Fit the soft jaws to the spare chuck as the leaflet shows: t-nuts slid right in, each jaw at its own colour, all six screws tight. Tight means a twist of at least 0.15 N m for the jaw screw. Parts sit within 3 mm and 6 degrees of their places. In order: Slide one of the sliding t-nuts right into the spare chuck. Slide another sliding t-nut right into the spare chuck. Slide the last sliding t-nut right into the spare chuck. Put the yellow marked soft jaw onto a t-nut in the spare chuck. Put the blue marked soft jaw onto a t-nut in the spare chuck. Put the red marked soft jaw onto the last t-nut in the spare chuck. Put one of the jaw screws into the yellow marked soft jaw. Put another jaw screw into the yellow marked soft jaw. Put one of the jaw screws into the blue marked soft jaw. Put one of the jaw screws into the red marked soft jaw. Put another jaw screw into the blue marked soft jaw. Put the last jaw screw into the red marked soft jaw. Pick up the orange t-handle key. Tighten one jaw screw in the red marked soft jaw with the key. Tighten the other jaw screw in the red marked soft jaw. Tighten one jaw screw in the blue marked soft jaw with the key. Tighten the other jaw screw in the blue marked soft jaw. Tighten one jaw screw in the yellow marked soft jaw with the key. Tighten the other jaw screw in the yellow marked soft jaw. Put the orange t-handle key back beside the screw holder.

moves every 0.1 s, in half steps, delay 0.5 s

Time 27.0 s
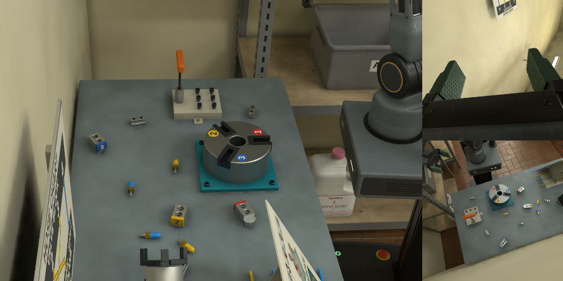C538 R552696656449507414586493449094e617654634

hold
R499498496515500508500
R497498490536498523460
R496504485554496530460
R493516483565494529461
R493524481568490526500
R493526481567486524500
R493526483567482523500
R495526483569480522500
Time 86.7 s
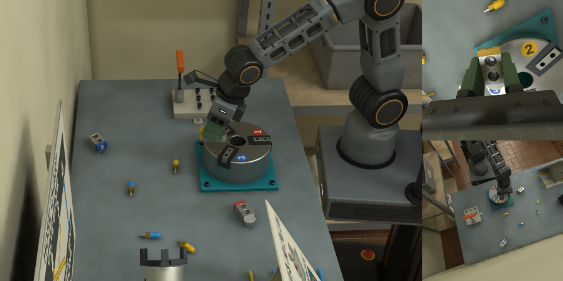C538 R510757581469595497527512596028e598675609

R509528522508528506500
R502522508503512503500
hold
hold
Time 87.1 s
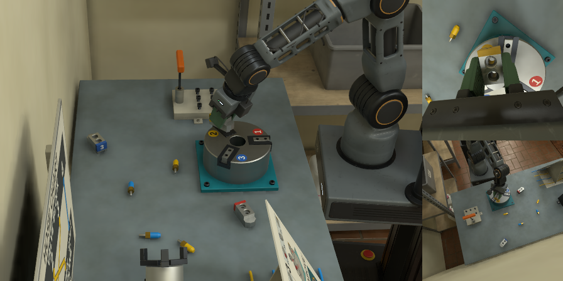C538 R517758596475593527573500568028e601674610

R502498499500500500500
R500498500
hold
R500502500
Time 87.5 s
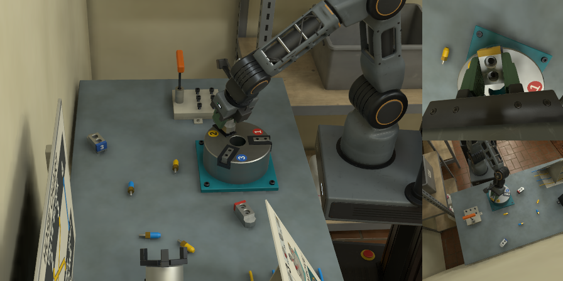C538 R518762600476591534581500559028e599674609

R500506500
R500506500
R500504500
R500504500
R500504500
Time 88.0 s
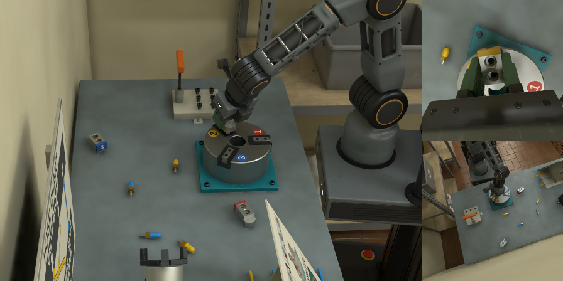C538 R518762599476591534581500558028e599674609

hold
hold
R500502500500500500510
hold
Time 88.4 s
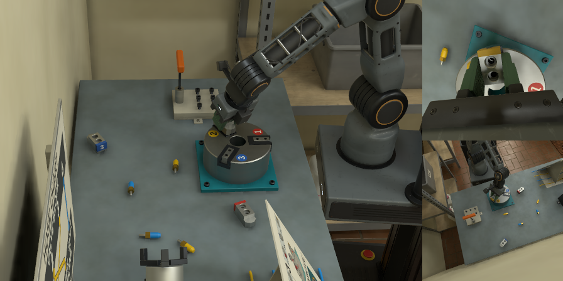C538 R518764600476591534581500558028e598675608

hold
hold
R500494500
R494468500499490496500
R481444500496478495540
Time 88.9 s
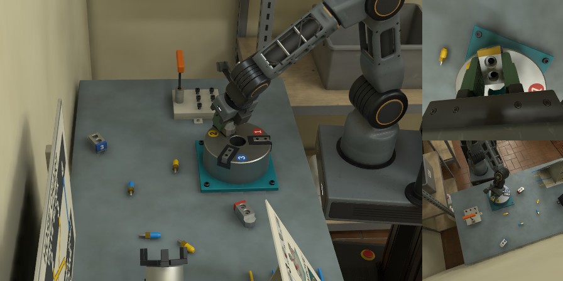C538 R518764600476591534581500559028e598675608

R450446501484462497540
R415460504473448502537
R394474509475440506500
R390480510484438509500
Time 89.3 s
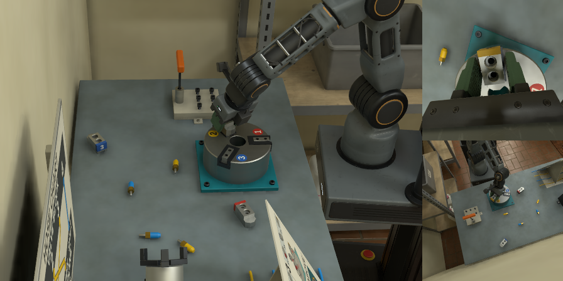C538 R518764599476591534581499559038e598675608

R396488508495442510500
R409492510504450511500
R429496508509460510500
R441500506511466507500
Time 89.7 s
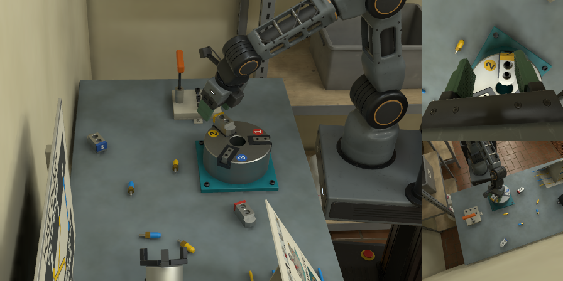C538 R508754600471594517563506577064e598674610

R437506507513464506500
R423512510516458510500
R409526510514450510500
R401542511510446512500
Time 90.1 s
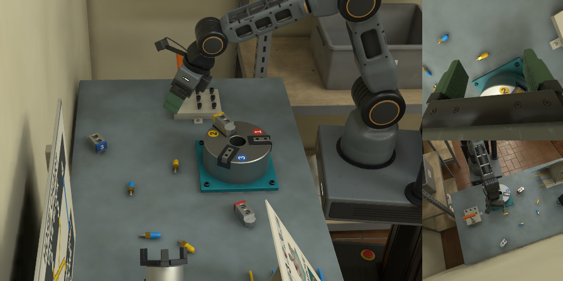C538 R484750602461592497523513596083e583679612

R402558510502446512500
R410568508495448512500
R420572505493454511500
R431568501493462511500
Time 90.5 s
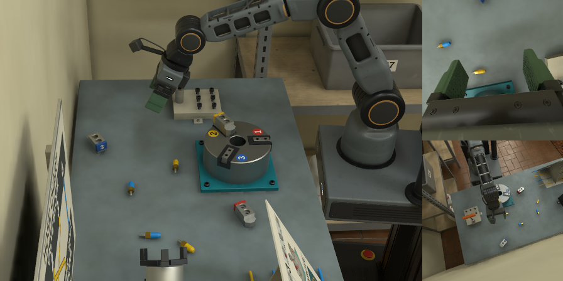C538 R469752604457590494494504600083e570686612

R452556494497474509500
R470544491500484506500
R484526490
hold
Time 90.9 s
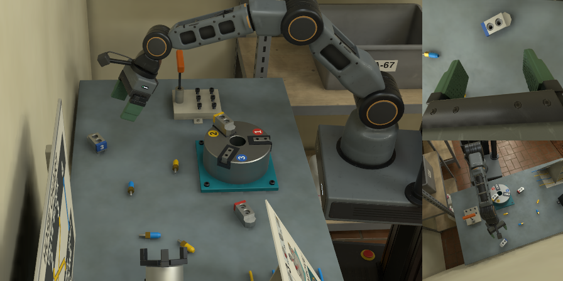C538 R452763605456587480461501592083e557698615

hold
hold
R491522492
R481542485500498500460
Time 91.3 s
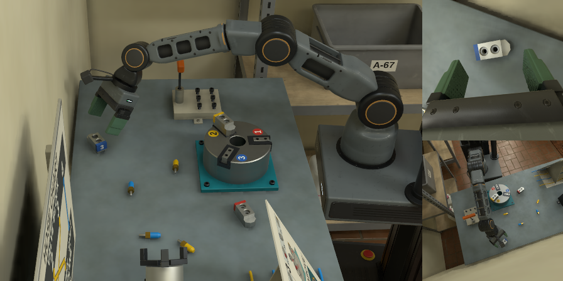C538 R440775605456584468442500581083e545715617

R477550482500498500460
R481538487500500500460
R489520493
hold
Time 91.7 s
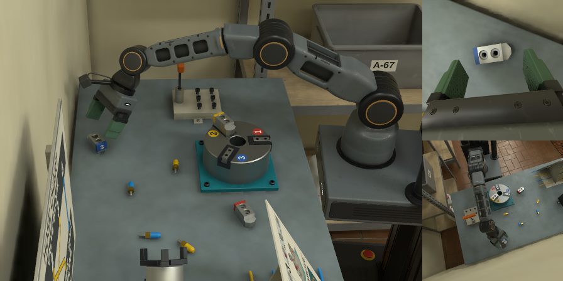C538 R440776604456584468442500581083e544717617

R500500500500500500460
R500498500500500500460
R500500500500500500490
R500500500501500502490
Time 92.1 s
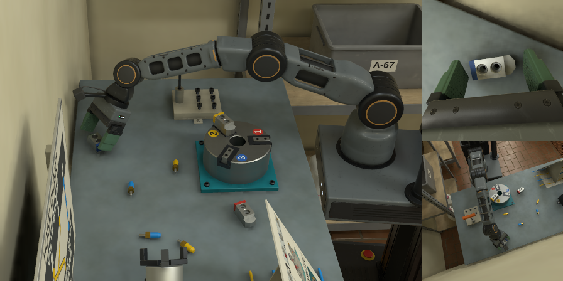C538 R436785601457584468441501581081e540726616

R500500500500500500490
hold
hold
hold
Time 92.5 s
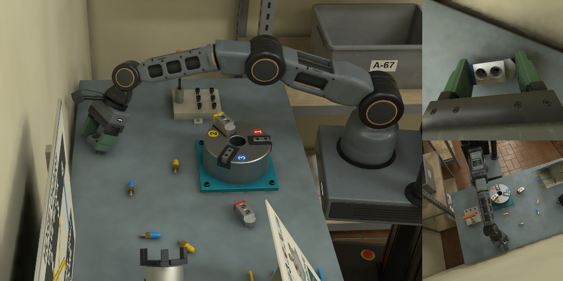C538 R436786601457584468441501581063e540726616

hold
R506464498497506499500
R518430496499514496500
R546410487505522496500
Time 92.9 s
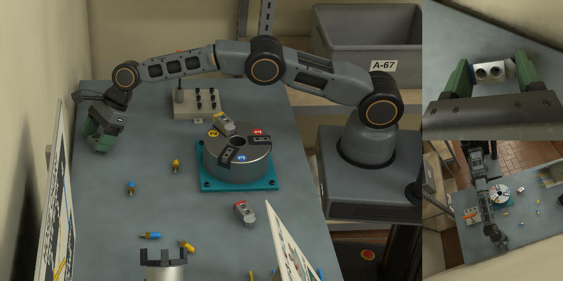C538 R436786601457584468441501581063e540726616

R577416478511528494500
R596422471513532494500
R604432471510534493500
R607448468503534491500
R607462466497534490500
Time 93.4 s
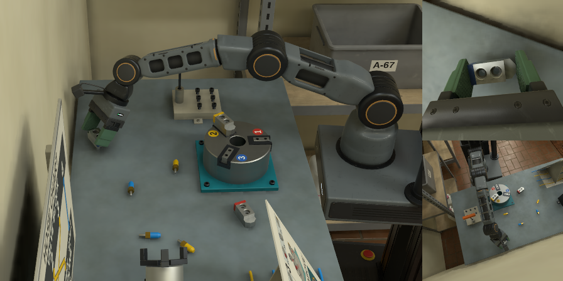C538 R437779600456584469445502584063e542720615

R593478470493530490500
R578490475491524490500
R569498478491522490500
R570498477491522492500
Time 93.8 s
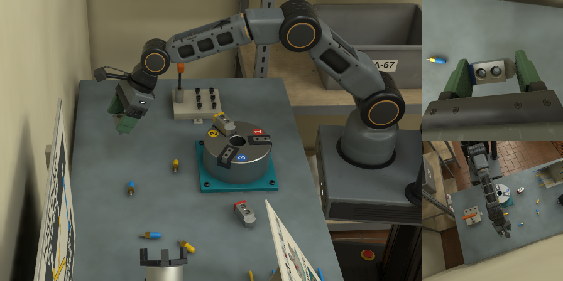C538 R455763595455588486465497594063e559696610

R588498472492528494500
R607498466495536497500
R617498465503540503500
R617500467511542509500
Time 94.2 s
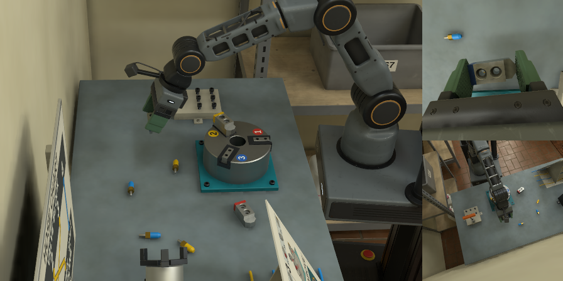C538 R475758589458590492486502599063e575684607

R608502470517540513500
R588504474518534517500
R556518484511526513500
R529530493502516508500
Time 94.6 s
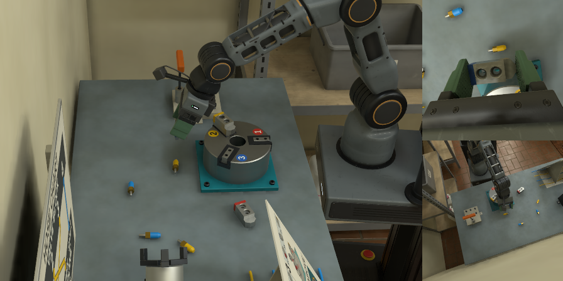C538 R493757583460591496507508599063e588678607

R510524497501508502500
R504508499
hold
hold
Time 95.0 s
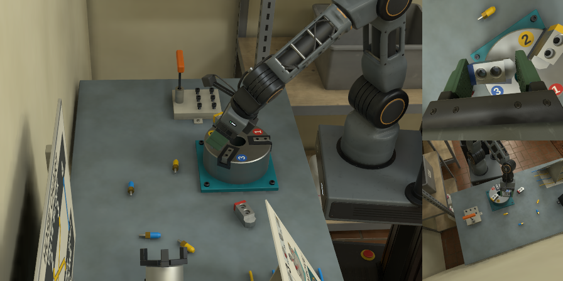C538 R516758577453587517534500594063e603674607

R500498500501500502500
R500500500501500504500
R502504499502500506500
R502506499502500506500
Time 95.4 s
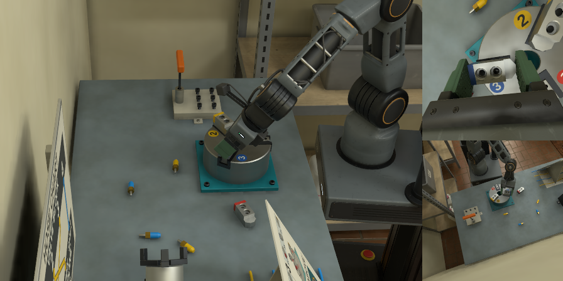C538 R520762576452585522541499591063e602674606

R500506500
R500504500
R500504500
hold
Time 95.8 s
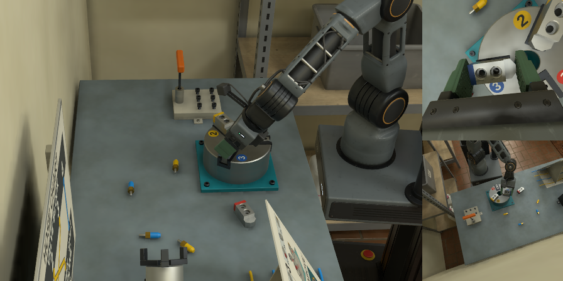C538 R519762576450584523541499591063e602674606

hold
R500502500500500500511
hold
hold
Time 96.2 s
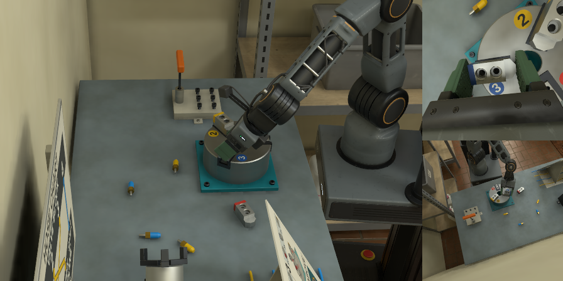C538 R520764576449583524541500591063e602674605

hold
hold
hold
R500494500
R501472497501494497500
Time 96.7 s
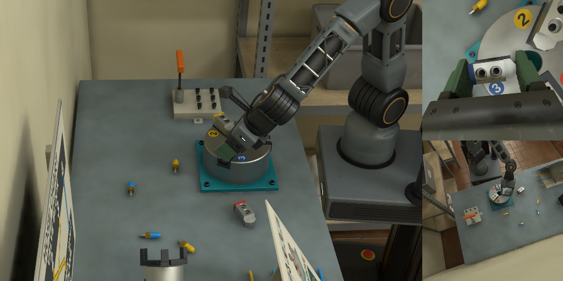C538 R520764576449583524541500591072e602674605

R504450492502488493510
R510456480499482490500
R515476468494476487500
R520494458493472485500
R523498455493468483500
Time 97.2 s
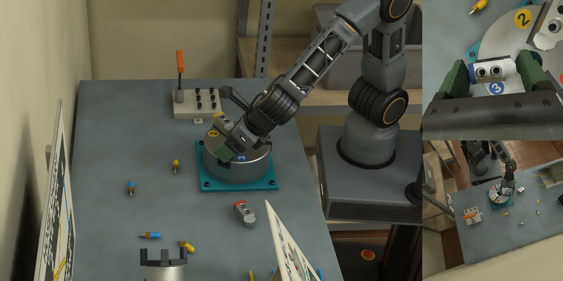C538 R520762575449583523540499592074e603674606

R526502450493462485500
R525502448494460489500
R525502452498464492500
R522506457501466496500
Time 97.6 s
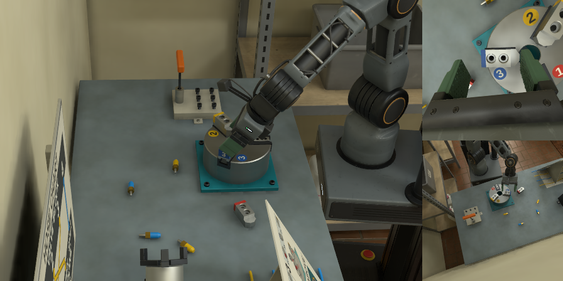C538 R522756571453587514527499596080e606673608

R525528448499458498500
R530550436500450500500
R529566438499454503500
R521572449499464503500
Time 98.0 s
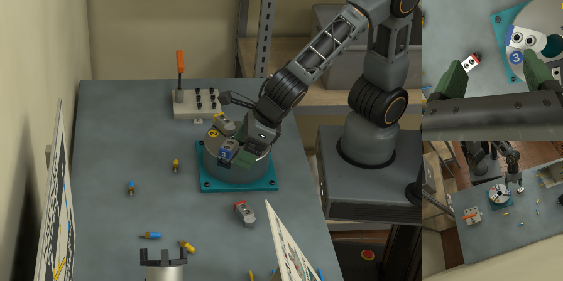C538 R527756560459591499500501600084e607673609

R506566467501476502500
R494550481501486502500
R494528494
hold
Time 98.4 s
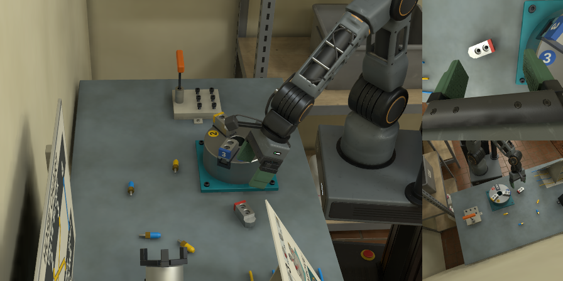C538 R533763548462592487469501595084e606674606

R500500500500500500500
hold
R497504499
R489524497
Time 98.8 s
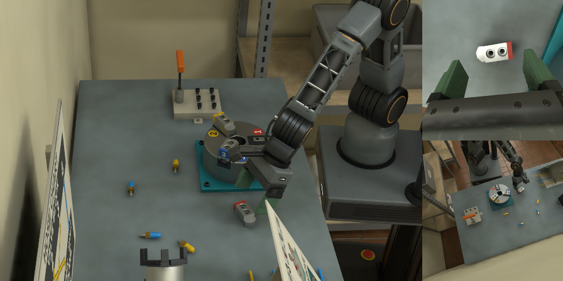C538 R534775542463591481454500589084e599676599

R479542492500500500460
R478548490500500500460
R482540491500500500460
R492524496500500500460
R497508499500500500460
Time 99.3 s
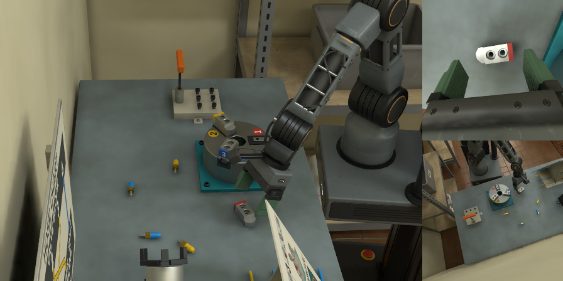C538 R534776542463591481454500589084e597677597

R500500500500500500460
R500500500500500500490
R500500500498500501490
R500500500498500501490
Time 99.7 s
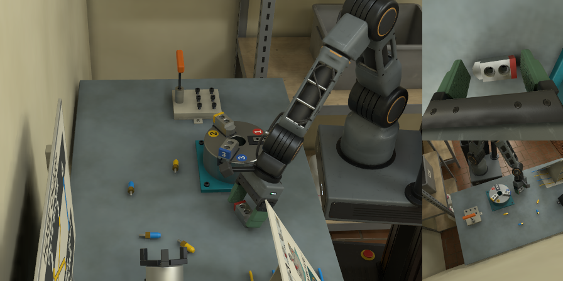C538 R529786540463591481454500589068e591680591

R500500500500500500500
hold
hold
R501466504497510497500
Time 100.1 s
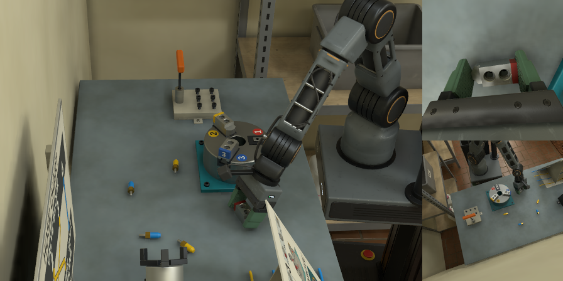C538 R529786540463591481454500589062e591680591

R501432510492522494500
R506408532489538487500
R510406551489552478500
R514416563488562476500
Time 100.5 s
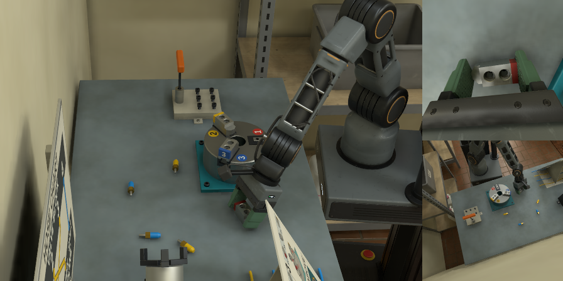C538 R529786540463591481454500589062e591680591

R515432567489566478500
R512452565491568480500
R511468561493566483500
R508484552496556489500
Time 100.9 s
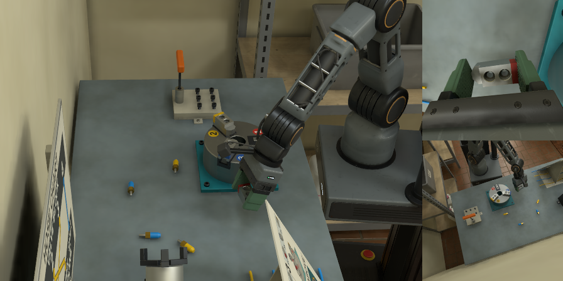C538 R530772544466593483474508596062e597677598

R508492546498546492500
R508496546499548492500
R510498551502556493500
R512500557506564494500
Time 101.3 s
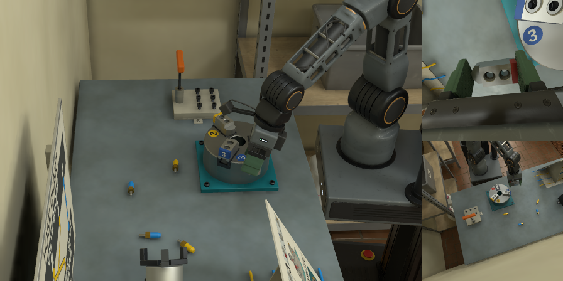C538 R533759558475596490522516596062e606673608

R511500561513568494500
R512498563523566493500
R512498563530564495500
R513502559533562498500
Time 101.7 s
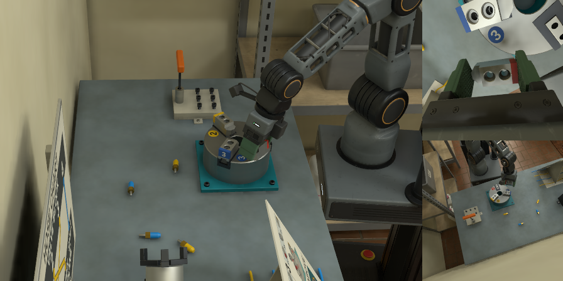C538 R535758569479598499561514578062e610673612

R511506553534556502500
R508518537526540502500
R504526520513524502500
R502520508505510503500
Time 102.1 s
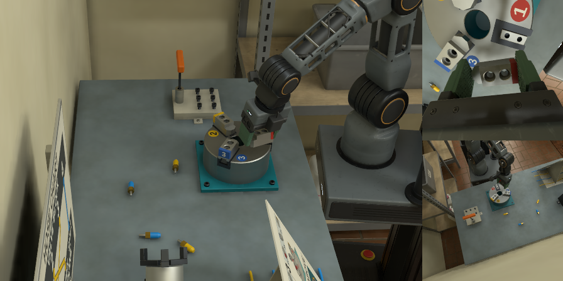C538 R538758581487597518589504546062e610673612

hold
hold
hold
R500500500
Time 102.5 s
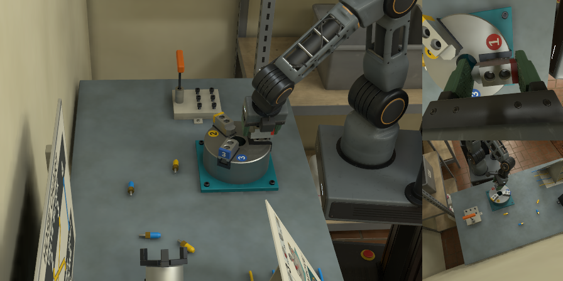C538 R540762591497591541599499511062e604674608

R500502500
R500506500
R500506500
R500506500
R500504500
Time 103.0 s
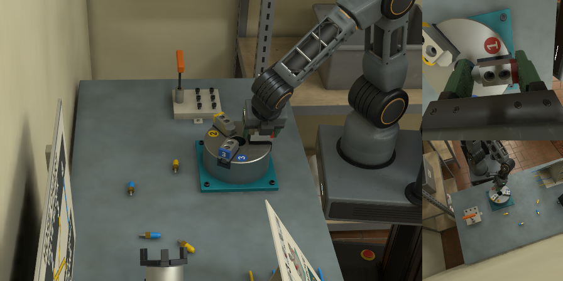C538 R540763591496591542599499510062e604674608

R500504500
hold
hold
R502500499
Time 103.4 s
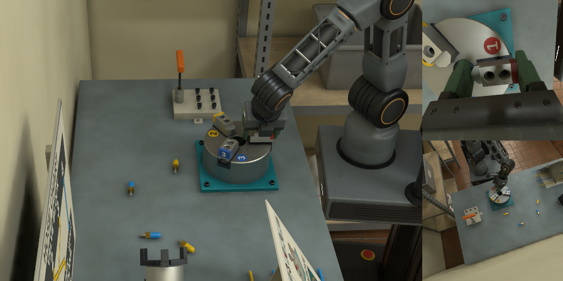C538 R540764591496591542599499510062e603674608

R502500499500500500511
hold
hold
hold
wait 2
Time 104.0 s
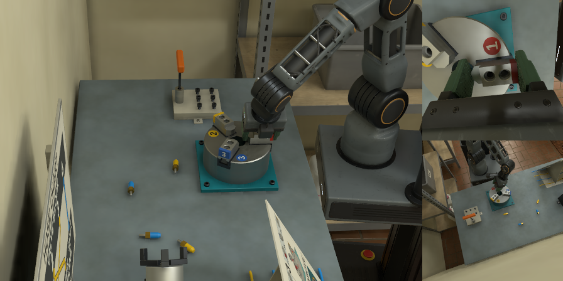C538 R540765591496591542599499510062e603674607

R500498500
R500486500
R499472503
R494458514492500502500
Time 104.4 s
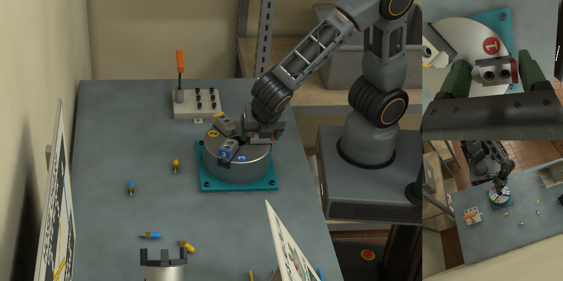C538 R540765591497591542599499510073e603674607

R484452530483498507460
R468466558467496515460
R457488581455494518460
R452498593460496519460
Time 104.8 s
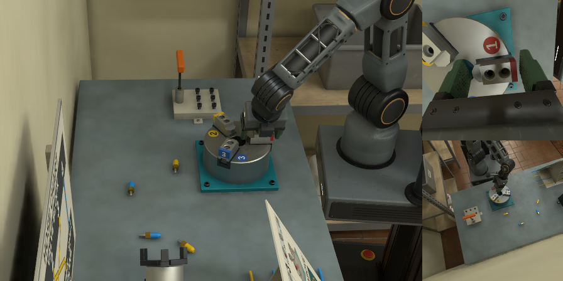C538 R540762591496591542599499510073e604673608

R455498588473496519462
R461500575485498513500
R470500562492500509500
R473502553498500507500
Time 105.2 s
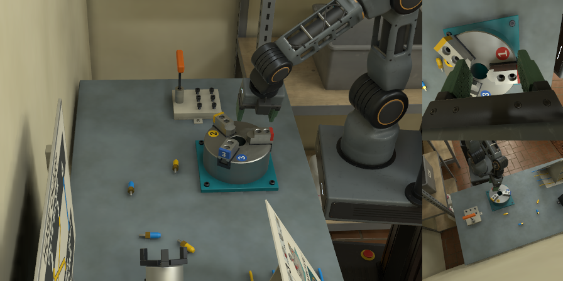C538 R534755602487597520599510511059e615673615

R475504552
R469514567500500500500
R462526586498500494500
R462544592495500485500
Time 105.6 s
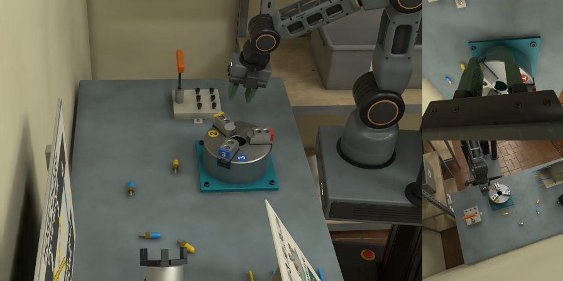C538 R525755618477597506597522510027e615673615

R465558587495500477500
R470564577495500472500
R476564564495500472500
R486556542496500480500
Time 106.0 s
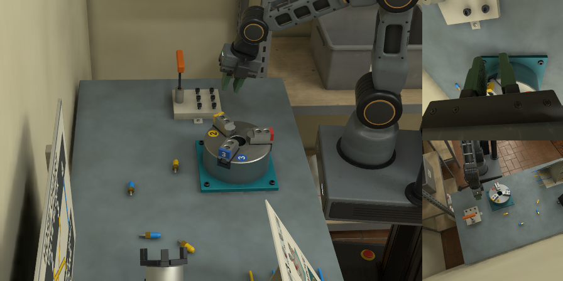C538 R520757630476597505597523510021e610673615

R491546524499500490500
R497526509501500496500
R499510503
hold
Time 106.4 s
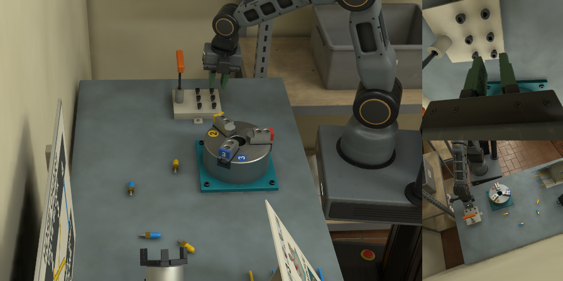C538 R513769647493600501599507510021e590677622

hold
R500510500
R499520503
R499520503
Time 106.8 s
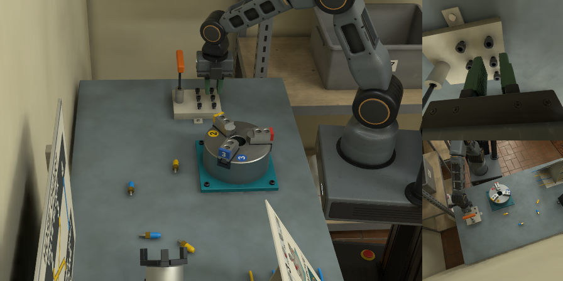C538 R512777652501600499600500510021e579682627

R500514500
R500506500
R500502500
hold
R500500500500500500478
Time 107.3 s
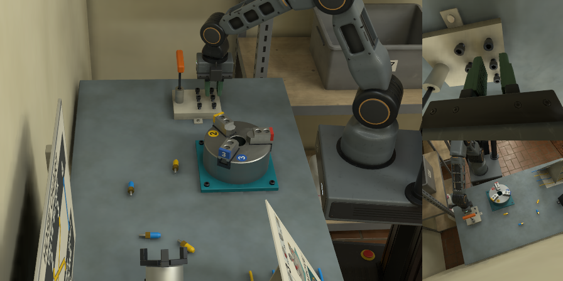C538 R511779652500600499600500510021e579683628

hold
hold
hold
hold
